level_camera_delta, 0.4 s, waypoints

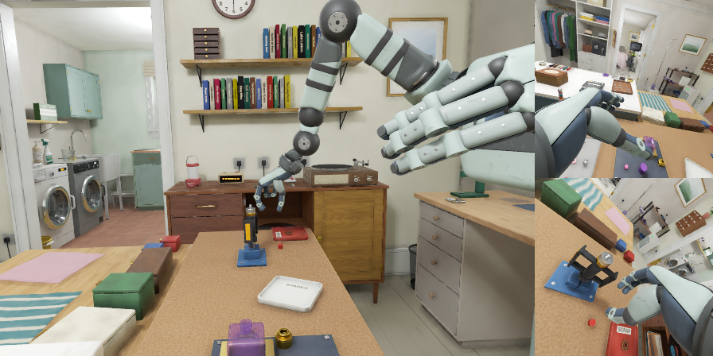R 4 209 880, -1 100 0, -93 -1 36, 36, tips 13 15 104, 20 63 106, 5 64 105, -8 34 55. L 132 8 255, -42 48 77, 89 4 46, 81, tips 13 10 103, 18 -89 104, 3 -89 105, -11 -90 102. Base. Camera 338, 0 14 99, 100 2 0

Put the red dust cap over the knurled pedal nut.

R527586527500453501500t501500500i500500500m500500500r500500500 L500500500 B500500500
